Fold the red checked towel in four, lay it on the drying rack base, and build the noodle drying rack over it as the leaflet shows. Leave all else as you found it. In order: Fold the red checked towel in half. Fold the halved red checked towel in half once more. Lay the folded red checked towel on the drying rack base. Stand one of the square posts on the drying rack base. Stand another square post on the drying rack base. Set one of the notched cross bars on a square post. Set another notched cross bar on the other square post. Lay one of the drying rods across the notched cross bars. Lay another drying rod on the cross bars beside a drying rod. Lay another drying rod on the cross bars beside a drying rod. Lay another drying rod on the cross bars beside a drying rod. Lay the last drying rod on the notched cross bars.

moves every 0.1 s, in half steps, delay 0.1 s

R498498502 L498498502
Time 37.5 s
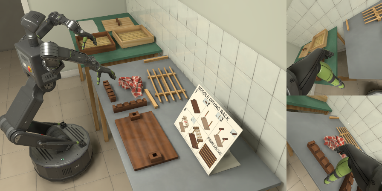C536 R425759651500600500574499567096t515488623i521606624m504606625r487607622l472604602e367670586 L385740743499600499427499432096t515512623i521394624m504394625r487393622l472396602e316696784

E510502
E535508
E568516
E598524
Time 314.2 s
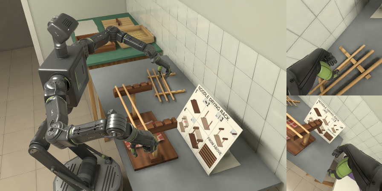C536 R493711440500600499590501543051t515514624i523579625m506579625r490540566l479539559e409695450 L526768670496600499400496496022t515472624i521435625m504435625r487434622l472432609e437697701

L517552555
L511536539500500496500
L508520523
L503508512
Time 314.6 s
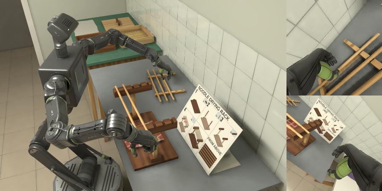C536 R493711441500600499590501543051t515514624i523579625m506579625r490540566l479539559e409695450 L530780682499600500400499497022t515472624i521435625m504435625r487434622l472432609e438702700

hold
hold
hold
hold
L498502500
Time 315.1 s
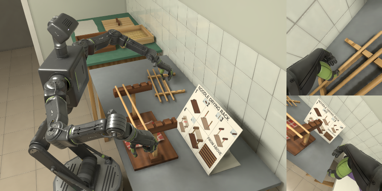C536 R492711440500600499590501543051t515514624i523579625m506579625r490540566l479539559e409695450 L530781683500600500400500497022t515472624i521435625m504435625r487434622l472432609e438702700

L498506500
L498512500
L496518500
L496524498
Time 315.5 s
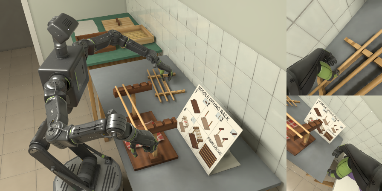C536 R492711440500600499590501543051t515514624i523579625m506579625r490540566l479539559e409695450 L530783683500600500400500497022t515472624i521435625m504435625r487434622l472432609e439703700

L498526498e511506491
L498522500
L500516500
L498512500
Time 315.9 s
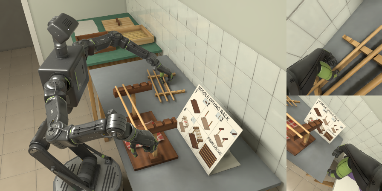C536 R493711440500600499590501543051t515514624i523579625m506579625r490540566l479539559e409695450 L530789683500600500400500497022t515472624i521435625m504435625r487434622l472432609e440705699

L498506500
hold
L498500500
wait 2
Lt500496500i500504500m500505500r500505500l500505500
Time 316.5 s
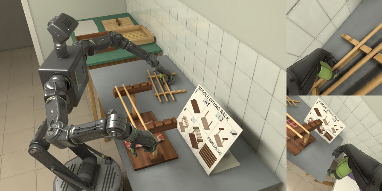C536 R492711440500600499590501543051t515514624i523579625m506579625r490540566l479539559e409695450 L530791683500600500400500497022t515472624i521435625m504435625r487434622l472432609e441706698

hold
Lt500496500i500504500m500505500r500506500l500505500
Lt500497500i500504500m500505500r500506500l500505500
Lt500497500i500504500m500505500r500506500l500505500
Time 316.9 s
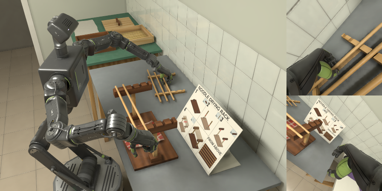C536 R492711440500600499590501543051t515514624i523579625m506579625r490540566l479539559e409695450 L530791683500600500400500497013t515468624i521439625m504441625r487440622l472438609e441706698

Lt500497500i500504500m500506499r500506500l501505500
Lt500496500i500504500m500500499r500506500l501505500
Lt500501500i500505500l500505500
Li500503500m500498500
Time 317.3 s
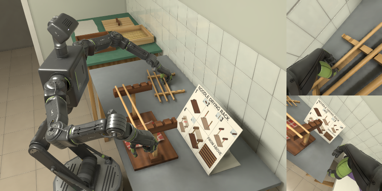C536 R492711440500600499590501543051t515514624i523579625m506579625r490540566l479539559e409695450 L530790683500600500400500497006t515465624i521443626m504444625r487448622l473444609e441706698

Lt500495499i500501499m500502500
Lt501489497i499502498m500504499
hold
Li500504499r500502499
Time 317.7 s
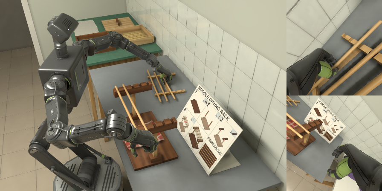C536 R492711440500600499590501543051t515514624i523579625m506579625r490540566l479539559e409695450 L530791683500600500400500497004t515464624i521444625m504445625r487449622l472447609e441706698

L498494500t500498499
L498488500t499499500i500504499
L498480500l500501500
L498474500i500502499
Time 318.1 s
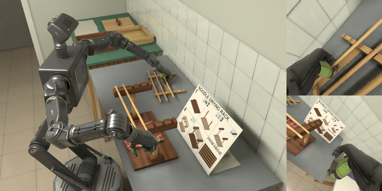C536 R493711440500600499590501543051t515514624i523579625m506579625r490540566l479539559e409695450 L530789683500600500400500497000t515460623i521447624m504447624r487450621l472447609e441705698

L498472502t500497499m500501500
L498474502
L498480500
L498486500
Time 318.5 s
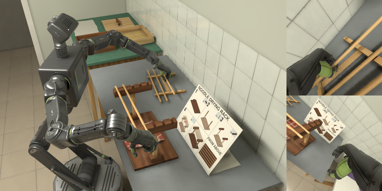C536 R492711440500600499590501543051t515514624i523579625m506579625r490540566l479539559e409695450 L530784683500600500400500497000t515459623i521447624m504448624r487450621l472448609e439703699

L498492500
hold
hold
hold
L495488492
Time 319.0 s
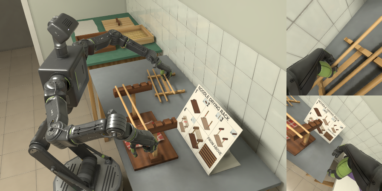C536 R492711440500600499590501543051t515514624i523579625m506579625r490540566l479539559e409695450 L530783683500600500400500497000t515459623i521447624m504448624r487450621l472448609e439703700

L492478483
L489462467500498502500
L484448451
L480434437500498504500
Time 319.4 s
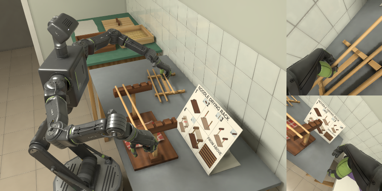C536 R492711441500600499590501543051t515514624i523579625m506579625r490540566l479539559e409695450 L529777677499600500400499497000t515459623i521447624m504448624r487450621l472448609e438701701

L476428430501498506500e504472500
L475422426501498506500e506470497
L475422426498498504500e512474495
L475424426498498504500e519474486
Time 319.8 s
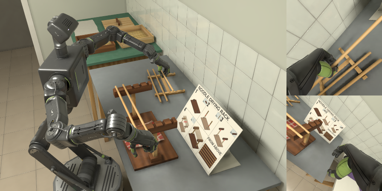C536 R492711440500600499590501543051t515514624i523579625m506579625r490540566l479539559e409695450 L524762662496600500400496495000t515459623i521447624m504448624r487450621l472448609e438696701

L475424426499498506500
L475422426499498506500i499502499
L475424426499498506500
L475424426
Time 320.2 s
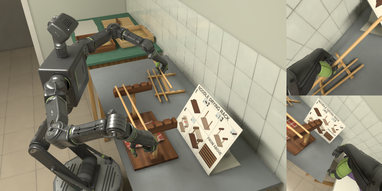C536 R492711440500600499590501543051t515514624i523579625m506579625r490540566l479539559e409695450 L519746646493600499401492493000t515459623i521447624m504448624r487450621l472448609e442690698

L475424426500500504500t499498499i500502500
L475422426499498506500e537460461
L475426426499498506500e536458457
L473436424499498506500e538462450
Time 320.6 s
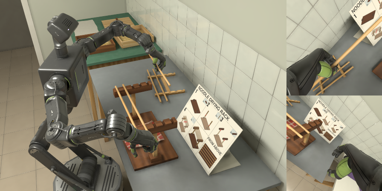C536 R492711440500600499590501543051t515514624i523579625m506579625r490540566l479539559e409695450 L514729629489599498401489492000t515459622i521447625m504448624r487450621l472448609e449683692

L473450418499498506500e539464444
L472466410e541470438
L469480404500498504500e542474430
L467492402499498506500t500497500e541480424
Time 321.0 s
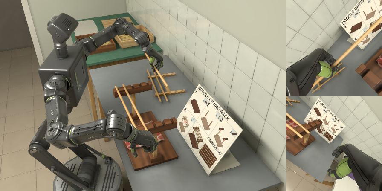C536 R492711440500600499590501543051t515514624i523579625m506579625r490540566l479539559e409695450 L509720610486599498401486490000t515459622i521447625m504448624r487450621l472448609e457675680

L467496399499498506500e539484420
L467498399498498504500e535486417
L467500401498498504500i500503499m500501500l501501500e530488411
L467498399498498504500e526490407
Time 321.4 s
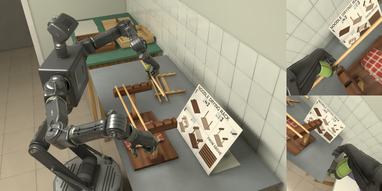C536 R493711440500600499590501543051t515514624i523579625m506579625r490540566l479539559e409695450 L502720588482598497402482489000t515459623i521447625m504448624r487450621l472448609e465671663

L467498399498498504500e520488404
L465500399498498504500t501496499l500501500
L467500401498498504500i500504499
L467500402498498504500
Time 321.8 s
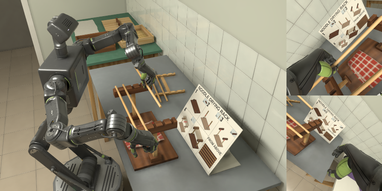C536 R492711440500600499590501543051t515514624i523579625m506579625r490540566l479539559e409695450 L495720565479598496403478487000t515459623i521447625m504449624r487450621l472449609e469669643

L470504408498498504500l500501500
L473512424498498504500m500501500
L479516446
L487516469498500502500
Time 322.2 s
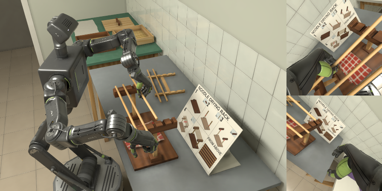C536 R492711440500600499590501543051t515514624i523579625m506579625r490540566l479539559e409695450 L490721548476597496404475486000t515459624i521447625m504449624r487450621l472449609e469670623

L495516486
L498510498i499504498l501501500
hold
hold
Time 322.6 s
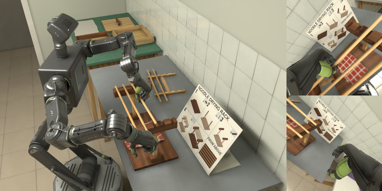C536 R493711440500600499590501543051t515514624i523579625m506579625r490540566l479539559e409695450 L488725543475597495404474486000t515460624i521448624m504449624r487450621l472449610e469672619

hold
L498504500502498502500i500504499
L500512500506498501500
L500516498508500501500e494500476
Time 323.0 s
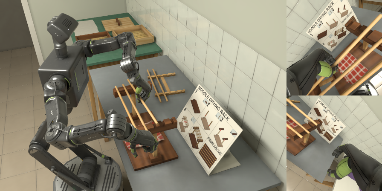C536 R492711440500600499590501543051t515514624i523579625m506579625r490540566l479539559e409695450 L488725543474597496405474485000t515459624i520448624m504449624r487450621l473450610e469673618

L500516498506500501500
L500514500l500501500
L500514504
L501512506500500500500
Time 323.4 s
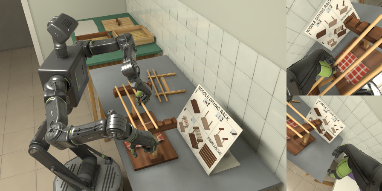C536 R492711440500600499590501543051t515514624i523579625m506579625r490540566l479539559e409695450 L489730542473596500405473484000t515460624i521448625m504450624r487450621l472450610e468673615

L500512504
hold
L498502502t500495498
hold
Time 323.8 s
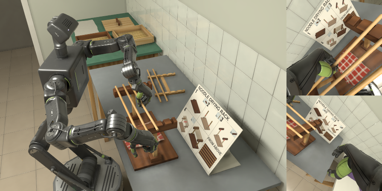C536 R493711440500600499590501543051t515514624i523579625m506579625r490540566l479539559e409695450 L489732542473596500405473484000t515460624i521448625m504450624r487450621l472450610e469675615

hold
hold
hold
L500494504500502500500
L500492504498502500500
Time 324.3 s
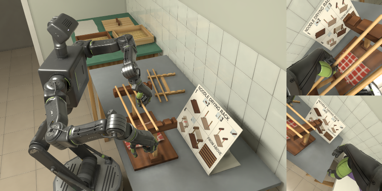C536 R492711440500600499590501543051t515514624i523579625m506579625r490540566l479539559e409695450 L489732542473596500405473484000t515460623i521448625m504450624r487450621l472450610e469675615

L502492504498502498500
L500494504498504498500
L500498504
L498502502
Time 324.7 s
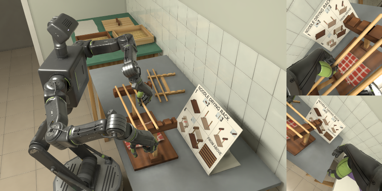C536 R492711440500600499590501543051t515514624i523579625m506579625r490540566l479539559e409695450 L490731543473596500404474487000t515460623i521448625m504450624r487450621l472450610e469675616

L498504502
L498504502
Li500505498l501501499
hold
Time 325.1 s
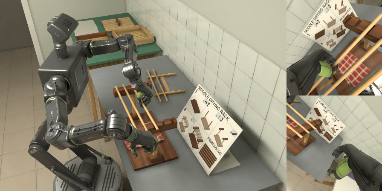C536 R492711440500600499590501543051t515514624i523579625m506579625r490540566l479539559e409695450 L490732543473596500404474487000t515460623i521448625m504450624r487450621l472450610e469675616

hold
Lt500497499i500502499
L498500502t500499500i500499500l500500501
Lt500502500i500497500m500498500r500498500l499498500
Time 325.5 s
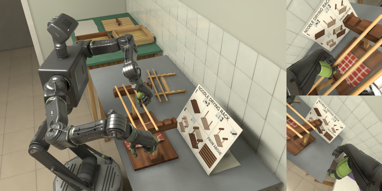C536 R492711440500600499590501543051t515514624i523579625m506579625r490540566l479539559e409695450 L490732543473596500404474487000t515460623i521448624m504450624r487451621l473450609e469675616

Lt500504500i500496500m500495500r500495500l500496500
Lt500511500i500489500m500487500r500489500l501486500
Li500490501m500488501l500483500
L496496504t500506501i500493501r500490500l500488500
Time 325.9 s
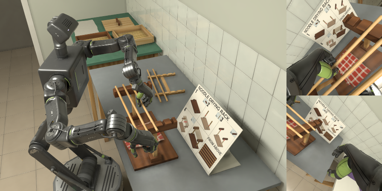C536 R492711440500600499590501543051t515514624i523579625m506579625r490540566l479539559e409695450 L490733542473596500404474487012t515467624i521440624m504440624r487442621l472441610e469676616

Lm500497501r500493500
L498498502i500499500
L498500502t500501500i500499500
L498498502m500499500
